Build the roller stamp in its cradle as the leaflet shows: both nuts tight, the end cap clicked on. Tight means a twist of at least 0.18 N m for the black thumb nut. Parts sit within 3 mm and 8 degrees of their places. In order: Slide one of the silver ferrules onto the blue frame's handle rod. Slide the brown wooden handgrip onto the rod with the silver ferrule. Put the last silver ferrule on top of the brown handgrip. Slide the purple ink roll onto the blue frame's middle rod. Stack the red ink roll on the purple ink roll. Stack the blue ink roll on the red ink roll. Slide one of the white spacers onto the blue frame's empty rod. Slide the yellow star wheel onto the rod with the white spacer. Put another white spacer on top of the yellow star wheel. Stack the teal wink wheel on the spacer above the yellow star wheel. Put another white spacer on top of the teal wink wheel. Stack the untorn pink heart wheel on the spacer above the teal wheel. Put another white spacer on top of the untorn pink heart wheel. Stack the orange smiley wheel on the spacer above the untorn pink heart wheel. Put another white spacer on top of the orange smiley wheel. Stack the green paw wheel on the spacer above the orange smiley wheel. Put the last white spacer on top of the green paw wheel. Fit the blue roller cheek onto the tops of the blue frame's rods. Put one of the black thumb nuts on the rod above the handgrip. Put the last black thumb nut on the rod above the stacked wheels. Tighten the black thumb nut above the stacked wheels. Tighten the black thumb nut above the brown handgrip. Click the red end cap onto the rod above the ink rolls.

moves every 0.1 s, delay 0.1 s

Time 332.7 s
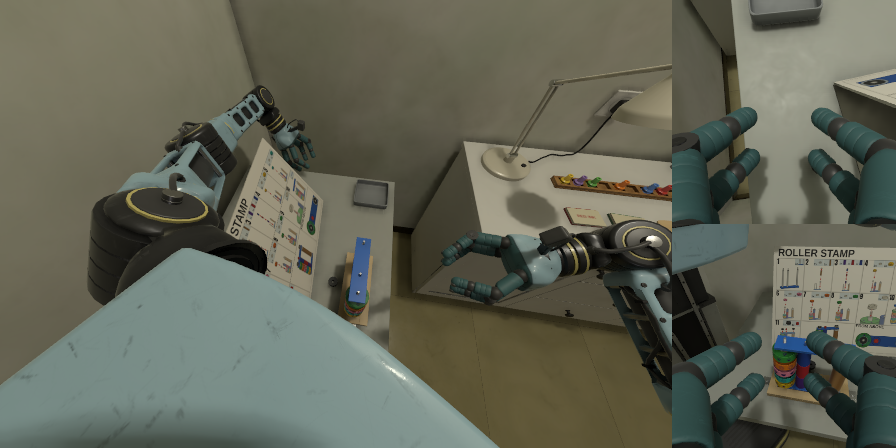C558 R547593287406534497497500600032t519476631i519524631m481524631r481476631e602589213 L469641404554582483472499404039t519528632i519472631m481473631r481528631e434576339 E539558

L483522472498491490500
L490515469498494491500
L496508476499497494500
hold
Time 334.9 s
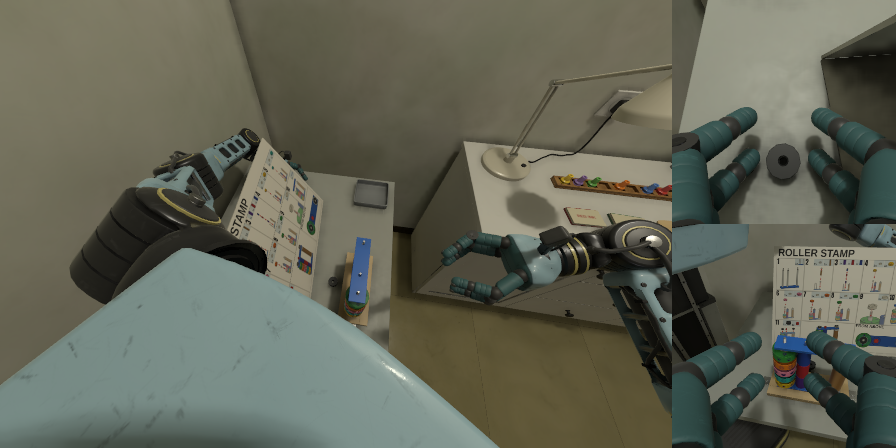C558 R547593287406534497497500600032t519476631i519524631m481524631r481476631e602589214 L464659394566574488483500402039t519528632i519472631m481473631r481528631e425585330 E539558

Lt500494500m500506500r500495500
Lt500495500i500506500m500505500r500495500
Lt500498499i500502499m500502499r500498499
Lt500492498i500511497m500511497r500489497
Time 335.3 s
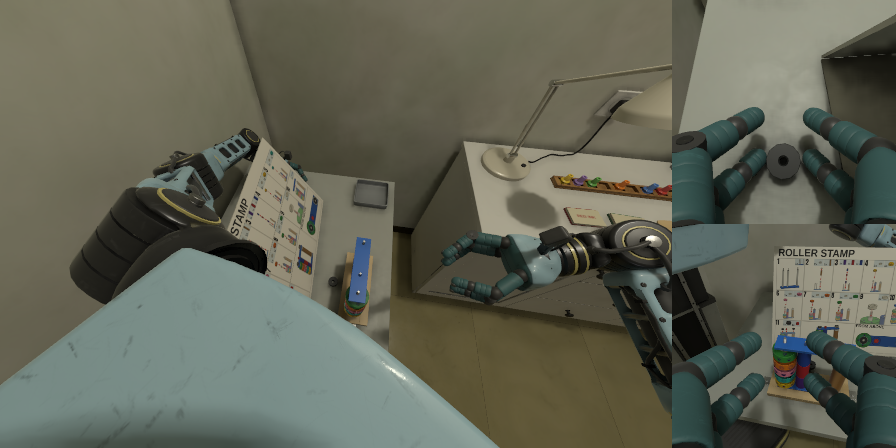C558 R547594288406534497497500600032t519476631i519524631m481524631r481476631e602589214 L464659394566574488483500402026t519521632i519478631m481479631r481523631e425585330 E539558

L500497498t500499500i500502500m500502500r500497500
L500491498t500495499i500508498m500508498r500492498e493493499
L500484498t500502500i500497501m500500501r500499500e487488499
L500479498t500502500m500501500r500498500e485486498
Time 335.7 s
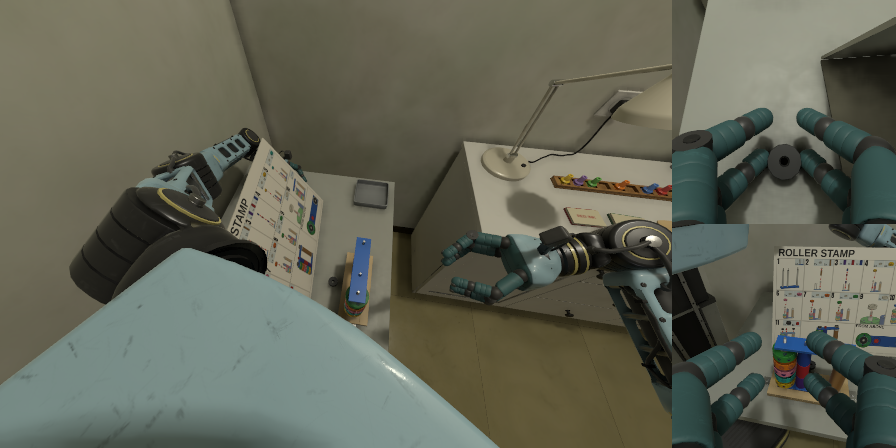C558 R547593288406534497497500600032t519476631i519524631m481524631r481476631e602589214 L464658394566574488483500401016t519517631i519484630m481481631r481520631e424585330 E539558

L500479498t500503501
L500484499
Lr500497500
Lm500502499
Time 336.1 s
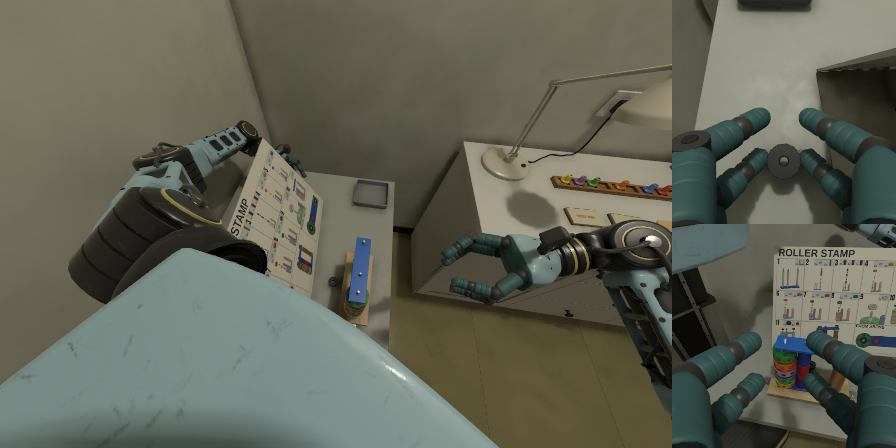C558 R547594288406534497497500600032t519476631i519524631m481524631r481476631e602589214 L464652394566574488483500401020t519519631i519482631m481480632r481520631e419581330 E539558

hold
Lm500503499
Lr500497499
L501497500
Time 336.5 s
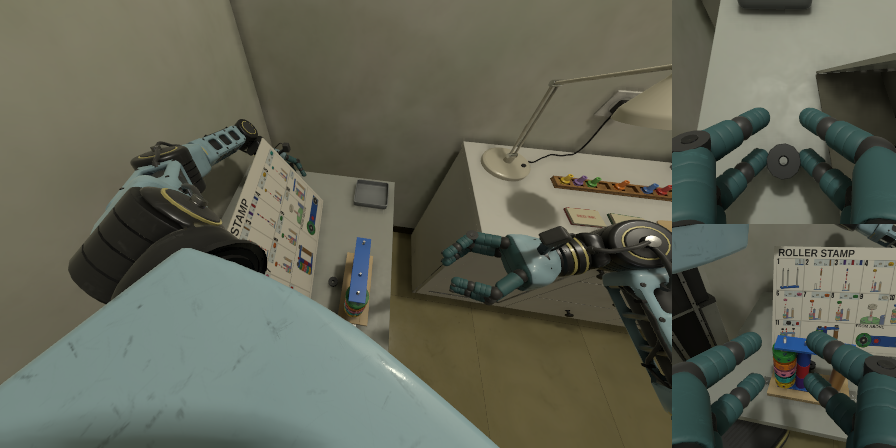C558 R547594288406534497497500600032t519476631i519524631m481524631r481476631e602589214 L464651394566574488483500401021t519519631i519482631m481480631r481520632e419580330 E539558

L501489508m500504499r500496499
L503478519
L508465527501501500500
L514456529501503500500r500496499
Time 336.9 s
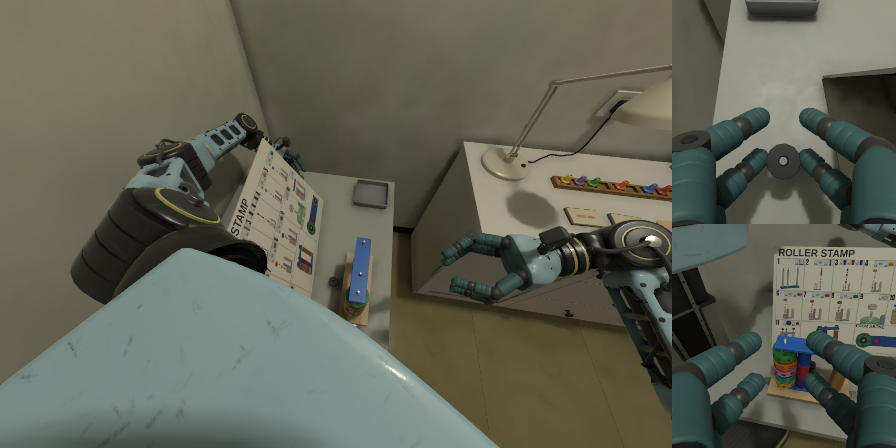C558 R547594288406534497497500600032t519476631i519524631m481524631r481476631e602589214 L464647398566574488483500402021t519519631i519482631m481480631r481519632e422580331 E539558

L521452518500506500500m500505499
L528453504500509501500
L534456486500512501500
L539460472500515500500
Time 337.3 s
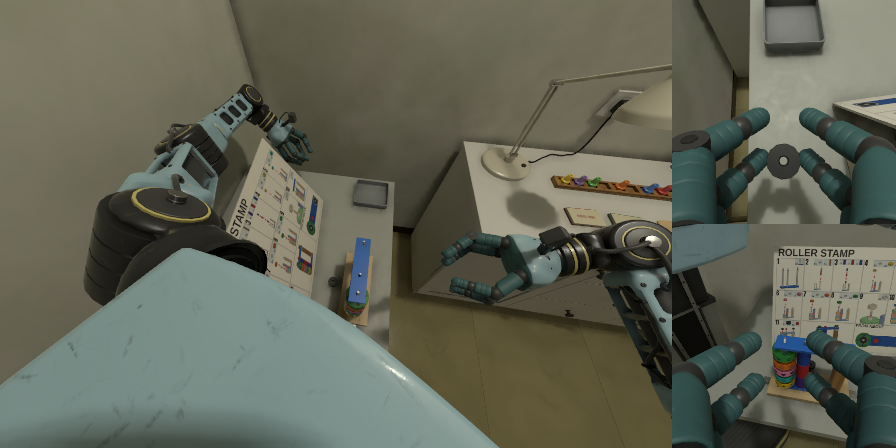C558 R547594287406534497497500600032t519476631i519524631m481524631r481476631e602589213 L471631403565574483475500403021t519519631i519482631m481481631r481519632e429576337 E539558

L540464461500516499500m500505498r500496498
L541467455500517499500
L540471451500516499500r500495498e486492496
L539474448499516499500e490493497
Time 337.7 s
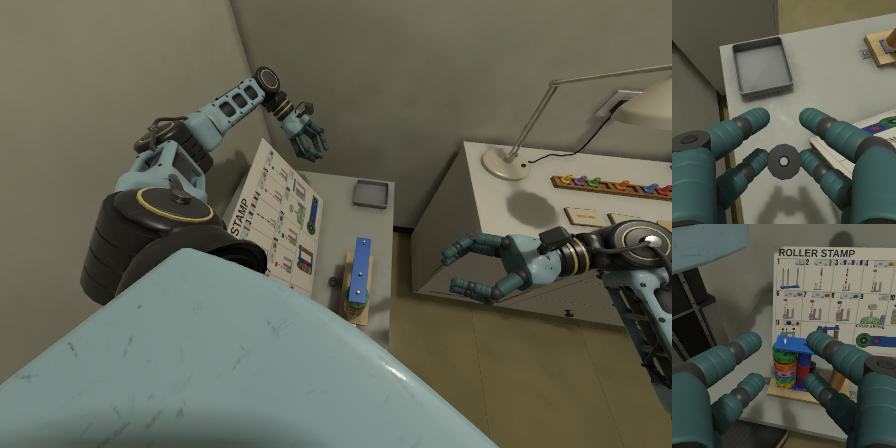C558 R547594287406534497497500600032t519476631i519524631m481524631r481476631e602589213 L485619391560575472458500409021t519519631i519482631m481481631r481520631e424573336 E539558

L537476445499515499500m500505499e490492497
L534479443499514499500
L532482440499513499500
L530485439499513499500r500494499
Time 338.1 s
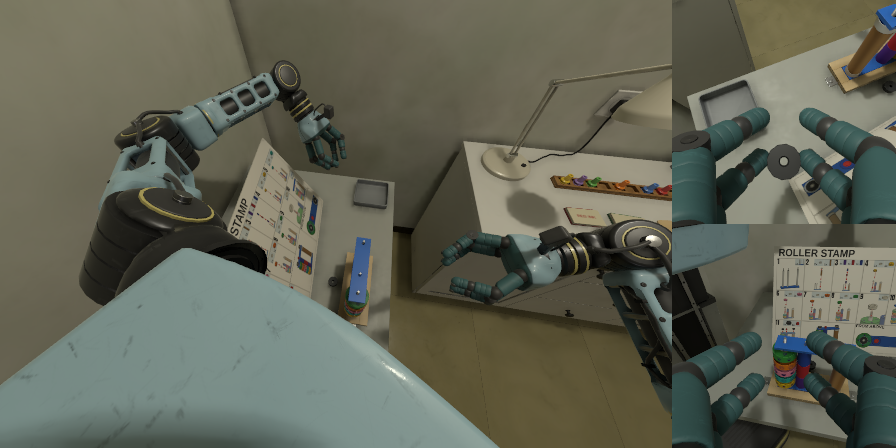C558 R547593288406534497497500600032t519476631i519524631m481524631r481476631e602589214 L498612373554575463443500418021t519519631i519482631m481481631r481519631e419570334 E539558

L529487437499512499500
L527489436499511499500m500506498
L526492435499511499500
L524494435499511499500
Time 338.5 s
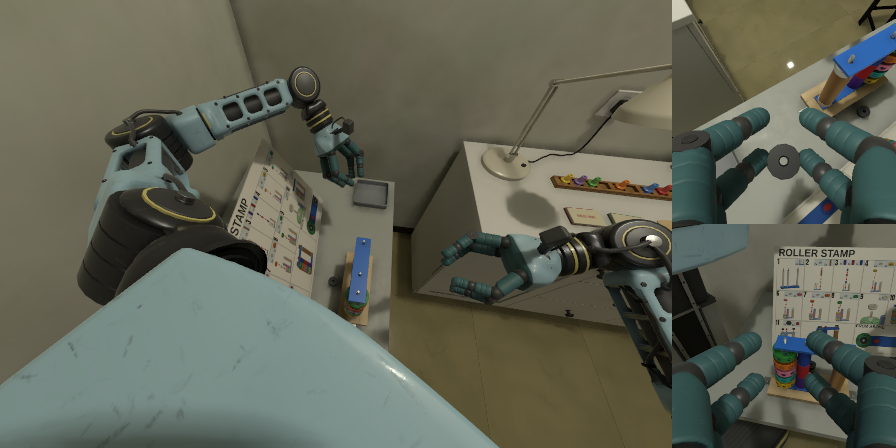C558 R547593288406534497497500600032t519476631i519524631m481524631r481476631e602589214 L507607352549575456432501426021t519519631i519482631m481481631r481519631e417569333 E539558

L522498434499512500500r500494498
L520502433499513500500
L517506433498513500500r500493498
L515510435498514499500
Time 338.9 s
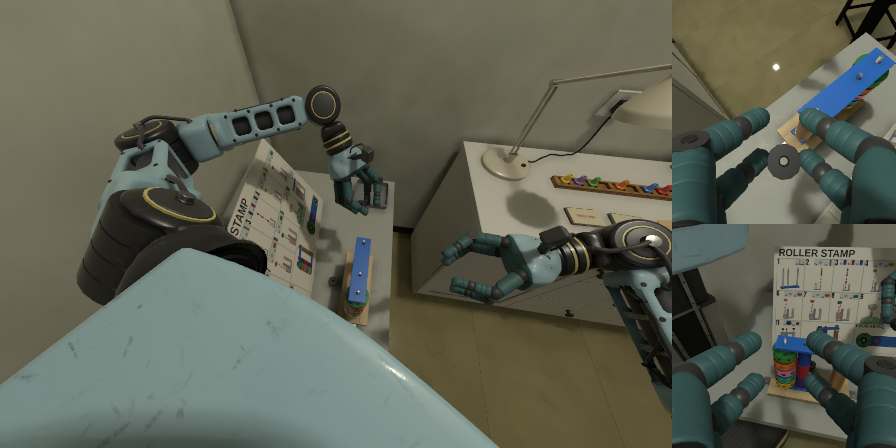C558 R547593288406534497497500600032t519476631i519524631m481524631r481476631e602589214 L515607330542575449423500437021t519519631i519482631m481481631r481519631e418571334 E539558

L511511443499512499500
L507511454499510499500
L503507471499507500500m500507498
hold
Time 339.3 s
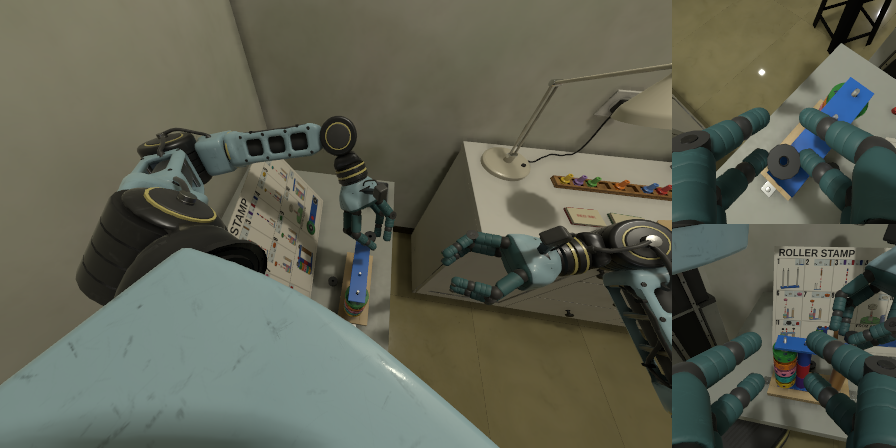C558 R547593288406534497497500600032t519476631i519524631m481524631r481476631e602589214 L518611311535575443415500448021t519519631i519482631m481481631r481519631e423577334 E539558

L500501495500501500500
L500500499r500493498
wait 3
Lr500492497
L499500500
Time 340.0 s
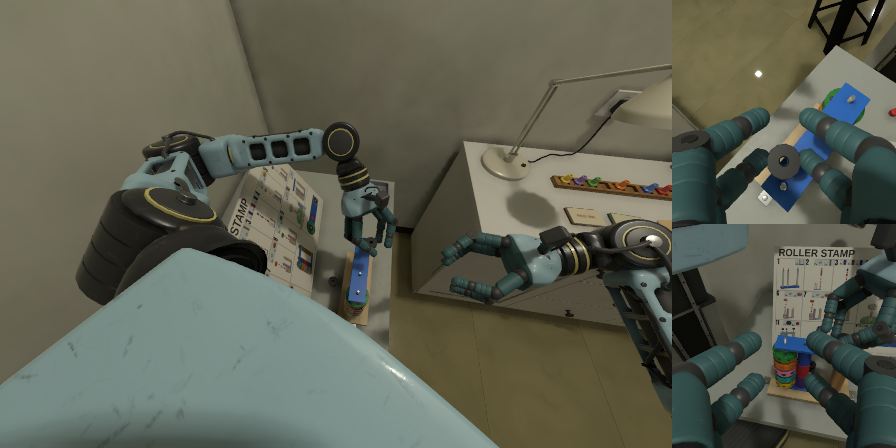C558 R547593288406534497497500600032t519476631i519524631m481524631r481476631e602589214 L518612309534575442414500449021t519519631i519482631m481481631r481519631e424578334 E539558

hold
hold
hold
L496503505m500508498
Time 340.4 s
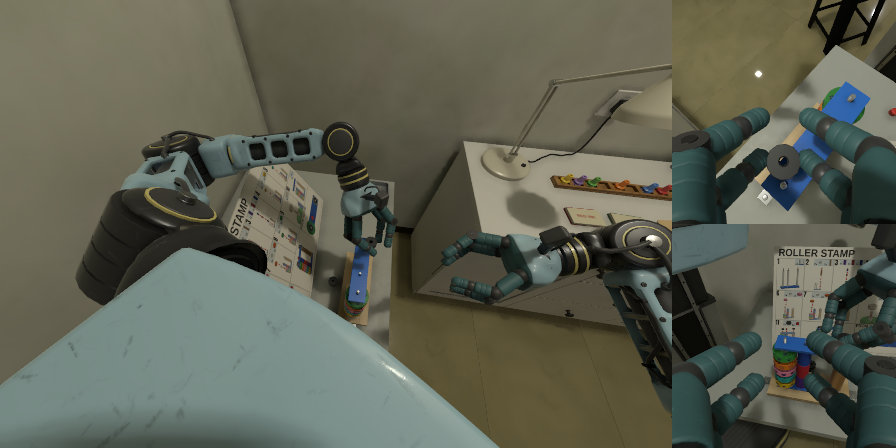C558 R547593288406534497497500600032t519476631i519524631m481524631r481476631e602589214 L518612310534574442414500449021t519519631i519482631m481481631r481519631e424578334 E539558

L492506511
L491508513r500492498
L492508510
L496508505
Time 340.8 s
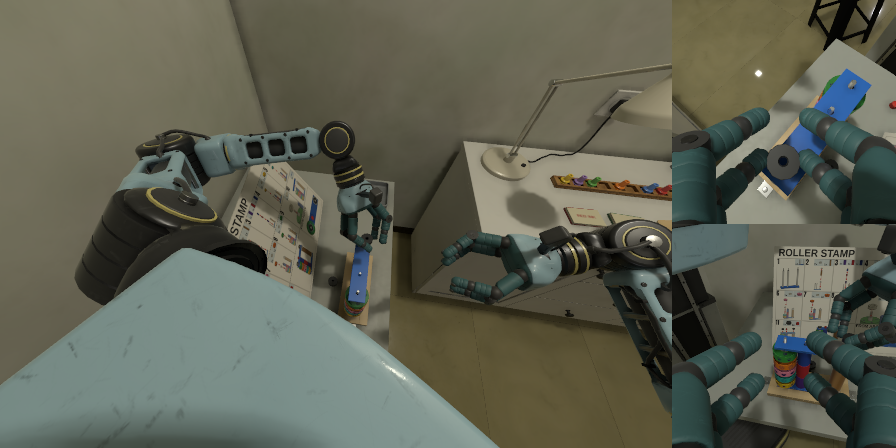C558 R547593288406534497497500600032t519476631i519524631m481524631r481476631e602589214 L516614313534574442414500449021t519519631i519482631m481481631r481519631e422577333 E539558

L498507501
L499508500
L500508499t500506500i500494501m500502499r500498499
Lt500507500i500492500m500499499r500501499
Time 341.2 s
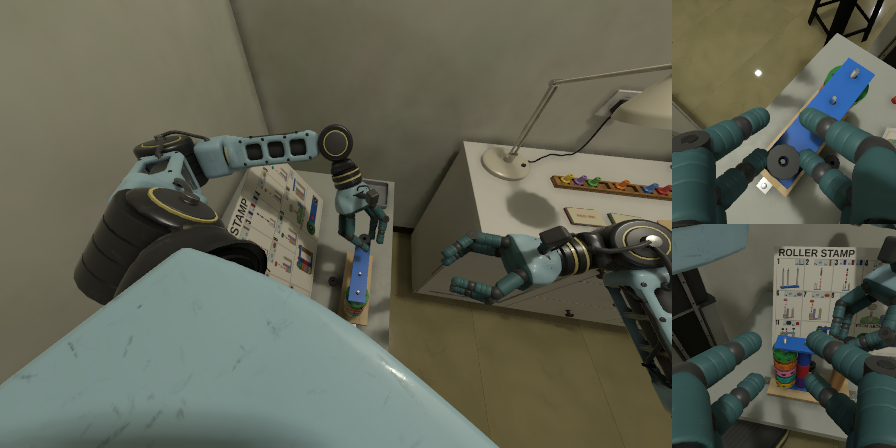C558 R547593288406534497497500600032t519476631i519524631m481524631r481476631e602589214 L515617314534574442414500449021t519519631i519482631m481481631r481519631e421577333 E539558

Lm500498499r500503499
Lm500498499r500503499
Lm500497499r500504499
L499500499m500496500r500504500
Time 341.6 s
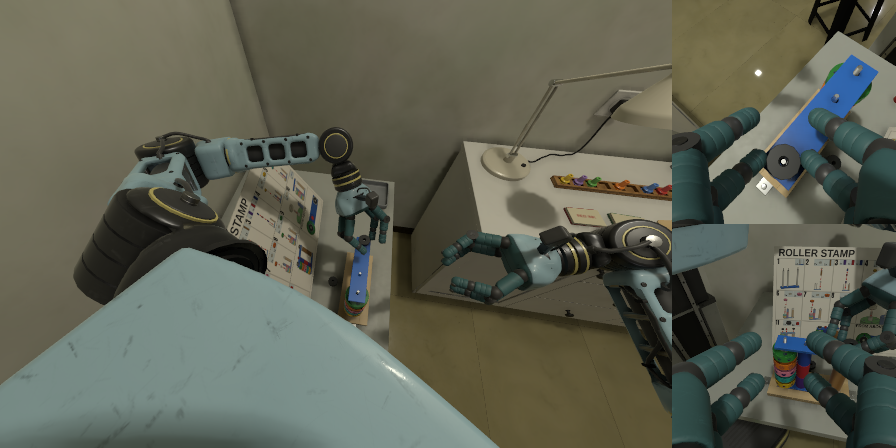C558 R547593288406534497497500600032t519476631i519524631m481524631r481476631e602589214 L515618314534574442414500449035t519526631i519474631m481479630r481522630e421578333 E539558

Lm500496501r500504501
hold
hold
L500491499
L500484499
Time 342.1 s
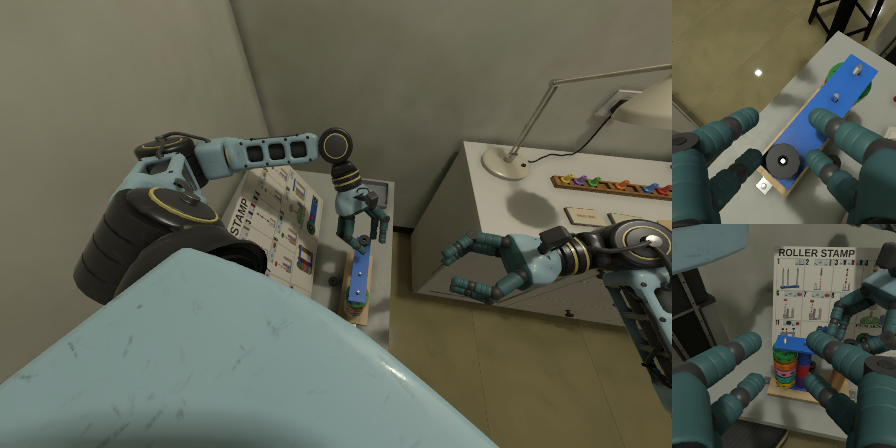C558 R547593288406534497497500600032t519476631i519524631m481524631r481476631e602589214 L515618314534574442414500449036t519526631i519474631m481475631r481526631e421578333 E539558

L500479499
L500480499
L499486499
hold
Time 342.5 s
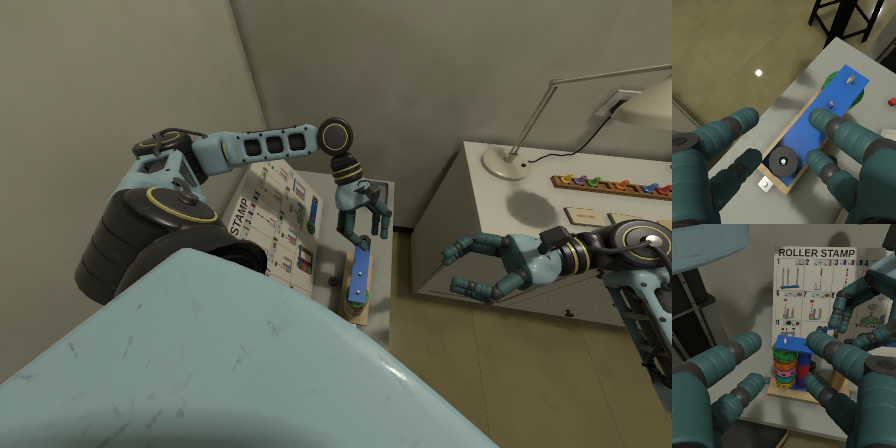C558 R547593288406534497497500600032t519476631i519524631m481524631r481476631e602589214 L515612314534575443414500449036t519526631i519474631m481474631r481526631e421576334 E539558

hold
L500499499
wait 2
R500503498498501498500
R499513496493504493500e498503497
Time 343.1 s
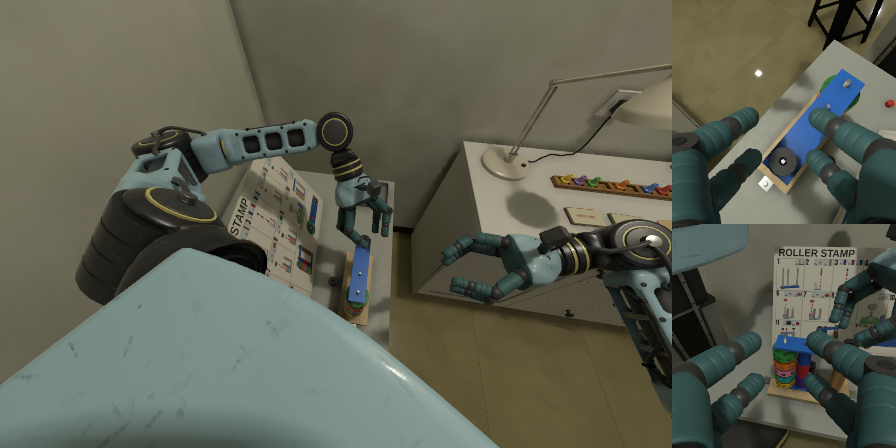C558 R547593288406534497497500600032t519476631i519524631m481524631r481476631e602589214 L515610314534574442414500449036t519526631i519474631m481474631r481526631e421576334 E539558

R500527494487508486500e497507492
R501541491480515479500e494511487
R506553490475523472500e493513482
R512559490472532467500e491515478
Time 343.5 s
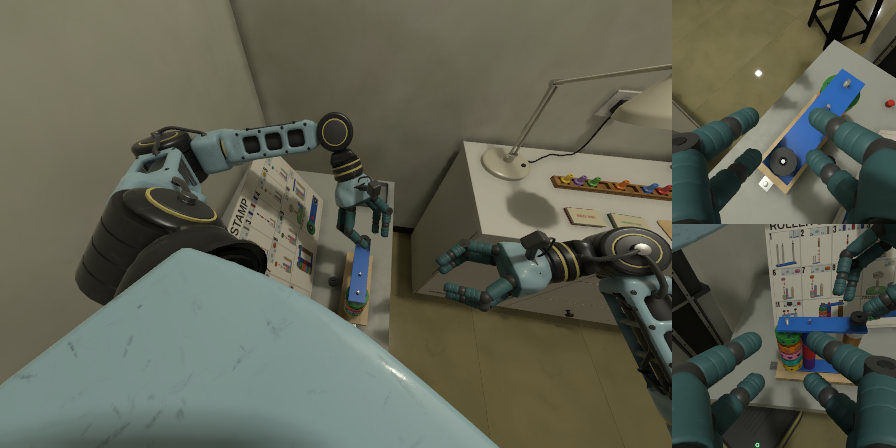C558 R547602286411546500506513599032t519476631i519524631m481524631r481476631e601591211 L515610314534574442414500449036t519526631i519474631m481474631r481526631e421576334 E539558

R521559491473540465500e490515475
R528553493477548465500e489515473
R535542495483554466500e489513471
R538529496491557470500e488512471
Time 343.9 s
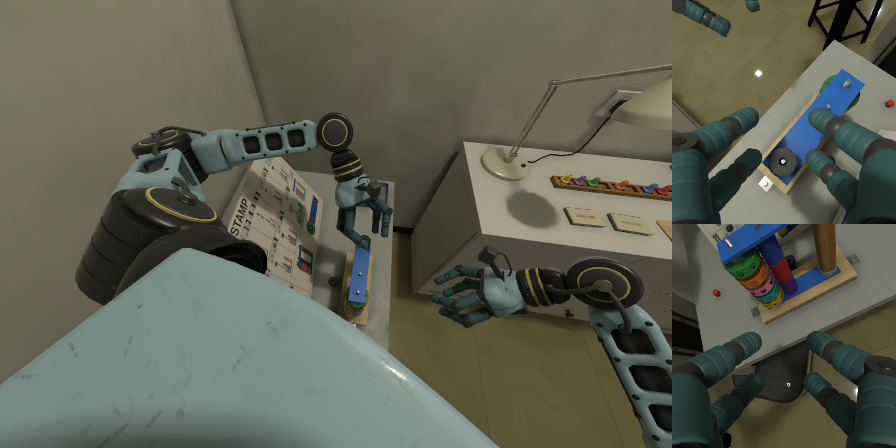C558 R554623284439578512555531577032t519476631i519524631m481524631r481476631e598596203 L515611314534574442414500449036t519526631i519474631m481474631r481526631e421576334 E539558

R539515497498556474500e489509473
R537504497504551479500e490507476
R531497498507543484500e491505480
R523494498508533489500e493504485
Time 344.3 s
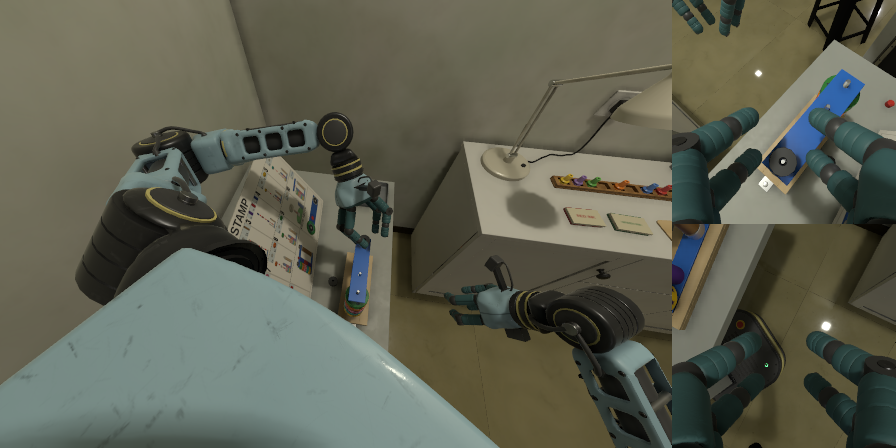C558 R568631283482593532597511523032t519476631i519524631m481524631r481476631e594599193 L515610315534574442414500449036t519526631i519474631m481474631r481526631e421576334 E539558

R515494499506521493500
R508496499
hold
R500499499501501500500
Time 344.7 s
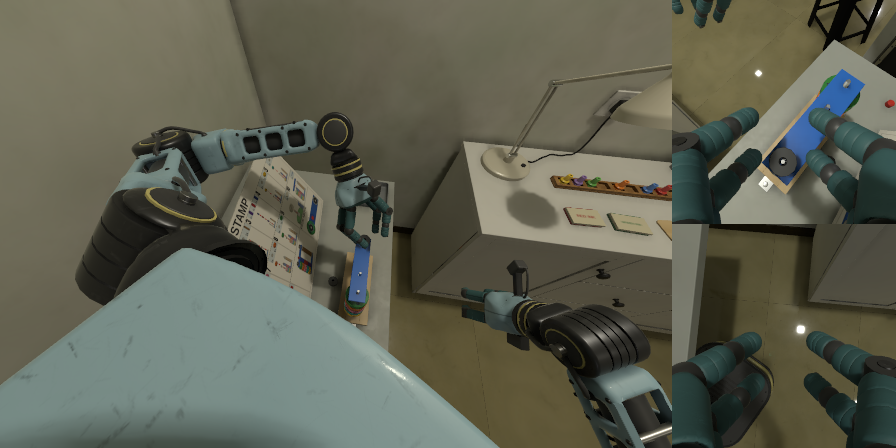C558 R575629283503591542600500493032t519476631i519524631m481524631r481476631e592600189 L515610315534574442414500449036t519526631i519474631m481474631r481526631e422576334 E539558

hold
hold
L500493498
L500487499500500499500
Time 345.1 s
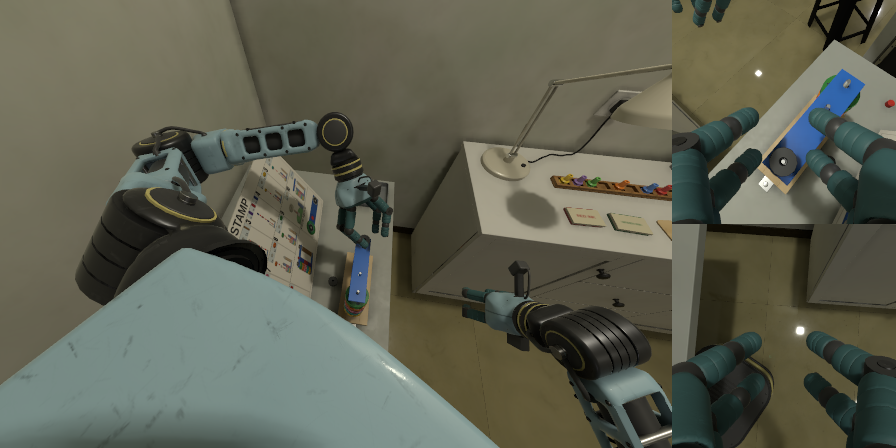C558 R575629283503591542600500492032t519476631i519524631m481524631r481476631e592600189 L515610315534574442414500449036t519526631i519474631m481474631r481526631e422576334 E539558

L500483499
L499485499
L499490498
hold
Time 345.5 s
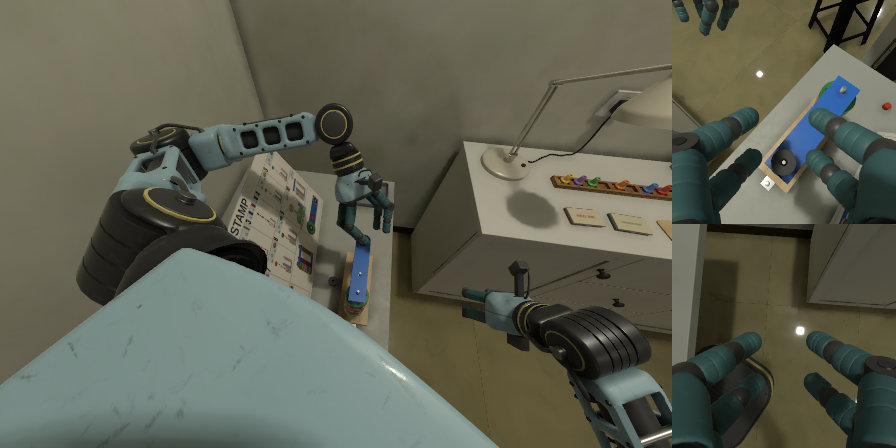C558 R575629283503591542600500492032t519476631i519524631m481524631r481476631e592600189 L515606314534574442414501449036t519526631i519474631m481474631r481526631e421575334 E539558

L500498499
hold
hold
R500498499 L500498499e501496501
R500493499e499494501 L499493499e501491501
